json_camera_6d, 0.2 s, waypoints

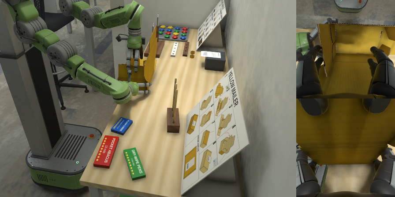R -74 -64 1307, 15 -17 97, 98 11 -14, 126, tips 19 -85 137, 18 84 140, -18 78 143, -18 -85 139. L -64 -179 1277, -1 82 58, 16 -57 81, 125, tips 18 71 147, 18 -70 147, -18 -70 147, -18 71 147. Base. Camera 1583, 2 -82 -58
{"right": {"position": [-0.074, -0.064, 1.307], "rotation": [0.082, -0.980, -0.181, 0.985, 0.107, -0.137], "gripper": 0.126, "thumb": [0.019, -0.085, 0.137], "index": [0.018, 0.084, 0.140], "middle": [-0.018, 0.078, 0.143], "ring": [-0.018, -0.085, 0.139]}, "left": {"position": [-0.064, -0.179, 1.277], "rotation": [-0.987, -0.105, 0.124, 0.162, -0.569, 0.806], "gripper": 0.125, "thumb": [0.018, 0.071, 0.147], "index": [0.018, -0.070, 0.147], "middle": [-0.018, -0.070, 0.147], "ring": [-0.018, 0.071, 0.147]}, "base": [0.000, 0.000, 0.000]}

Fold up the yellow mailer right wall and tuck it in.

{"right": {"position": [-0.076, -0.061, 1.313], "rotation": [0.090, -0.980, -0.180, 0.986, 0.113, -0.125], "gripper": 0.126, "thumb": [0.019, -0.080, 0.140], "index": [0.018, 0.070, 0.147], "middle": [-0.018, 0.052, 0.150], "ring": [-0.018, -0.053, 0.149]}, "left": {"position": [-0.061, -0.182, 1.303], "rotation": [-0.987, -0.103, 0.126, 0.162, -0.567, 0.808], "gripper": 0.125, "thumb": [0.018, 0.071, 0.147], "index": [0.018, -0.070, 0.147], "middle": [-0.018, -0.070, 0.147], "ring": [-0.018, 0.070, 0.147]}, "base": [0.000, 0.000, 0.000]}
